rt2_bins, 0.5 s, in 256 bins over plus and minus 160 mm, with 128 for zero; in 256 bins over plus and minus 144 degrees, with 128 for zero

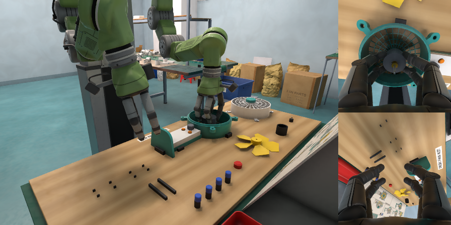R 483 -219 142, 13 22 -97, -87 49 0, 43, tips 18 -30 147, 18 29 146, -18 29 146, -18 -30 146. L 427 87 55, 0 0 -100, 13 -99 0, 32, tips 19 24 146, 18 -24 146, -18 -23 146, -18 24 146. Base. Camera 853 -475 351, -70 61 -37, 67 75 -2

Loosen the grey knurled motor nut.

0 128 128 128 128 128 128 167 128 128 128 128 128 128 128 128 128 128 128 128 128 128 128 128 128 185 221 128 128 128 128 128 128 128 128 128 128 128 128 128 128 128
